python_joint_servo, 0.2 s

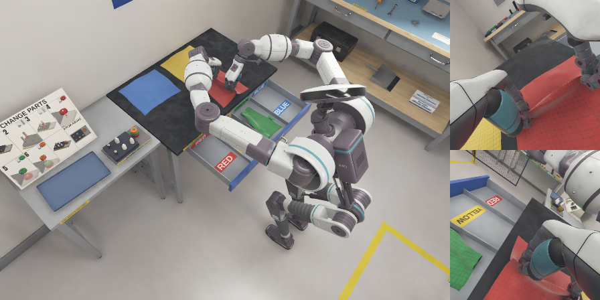R joints 121 46 -81 99 111 -67 -42, 733 -94 875, 1 0 -100, -1 100 0, 0, tips 21 47 154, 28 62 155, 6 59 154. L joints 126 14 -91 59 119 -63 -52, 892 -109 849, 0 0 -100, -1 100 0, 0, tips 21 -41 153, 29 -59 154, 7 -58 154. Torso joints 276. Base. Camera -5 928 2158, 31 -44 -84, -75 -66 7
right.servo_j([2.109, 0.809, -1.408, 1.726, 1.931, -1.169, -0.736])
right.gripper.move(0.000)
right.move_thumb(0.021, 0.047, 0.154)
right.move_index(0.028, 0.062, 0.155)
right.move_middle(0.006, 0.059, 0.154)
left.servo_j([2.202, 0.245, -1.595, 1.023, 2.078, -1.106, -0.906])
left.gripper.move(0.000)
left.move_thumb(0.021, -0.041, 0.153)
left.move_index(0.029, -0.059, 0.154)
left.move_middle(0.007, -0.058, 0.154)
torso.move(0.276)
base.move(0.000, 0.000, 0.000)

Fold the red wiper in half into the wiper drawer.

right.servo_j([2.118, 0.808, -1.396, 1.722, 1.942, -1.185, -0.730])
right.move_thumb(0.025, 0.080, 0.140)
right.move_index(0.029, 0.042, 0.146)
right.move_middle(0.007, 0.050, 0.149)
left.servo_j([2.214, 0.244, -1.584, 1.020, 2.078, -1.123, -0.899])
left.move_thumb(0.025, -0.070, 0.142)
left.move_index(0.028, -0.042, 0.146)
left.move_middle(0.007, -0.051, 0.150)
